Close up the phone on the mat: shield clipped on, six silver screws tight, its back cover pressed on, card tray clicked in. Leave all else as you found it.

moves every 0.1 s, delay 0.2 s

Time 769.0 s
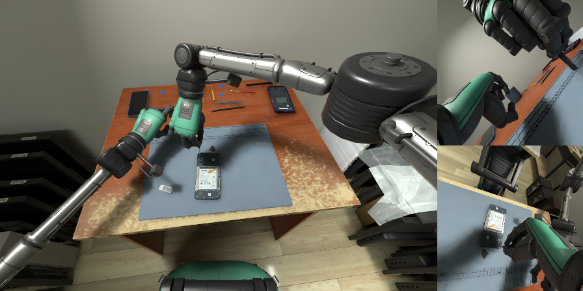C552 R487599331510598518467520408000t516537624i521550622m504548619r491533567l481534562e552535298 L463605355525564573463576446010t517471607i518435608m507456574r490459565l479460559e403586234 E500544

R500500500500502500500
R500500500
R500500500500501500500
hold
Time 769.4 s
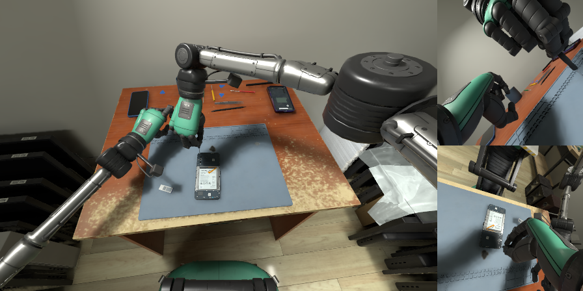C552 R487599331511598518465520409000t516537624i521550622m504548619r491533567l481534562e552535298 L463605355525564573463576446010t517471607i518435608m507456574r490459565l479460559e403586234 E500544

hold
hold
hold
hold
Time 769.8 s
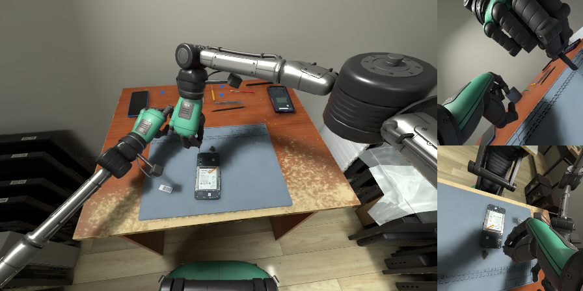C552 R487599331511598518464520409000t516537624i521550622m504548619r491533567l481534562e552535298 L463605355525564573463576446010t517471607i518435608m507456574r490459565l479460559e403586234 E500544

R500500500
hold
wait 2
R500501499
hold
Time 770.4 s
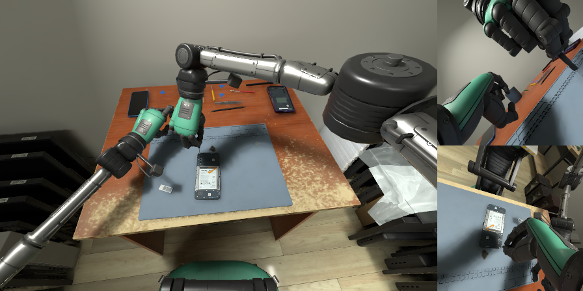C552 R487599331511598518464520409000t516537624i521550622m504548619r491533567l481534562e552535298 L463605355525564573463576446010t517471607i518435608m507456574r490459565l479460559e403586234 E500544

hold
hold
hold
R501501501
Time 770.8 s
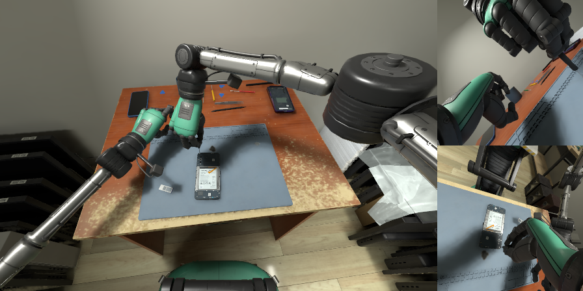C552 R487599331511598518464520409000t516537624i521550622m504548619r491533567l481534562e552535298 L463605356525564573463576446010t517471607i518435608m507456574r490459565l479460559e403586234 E500544

hold
R501501500500501500500
R500501500500504500500
R500501500500508500500
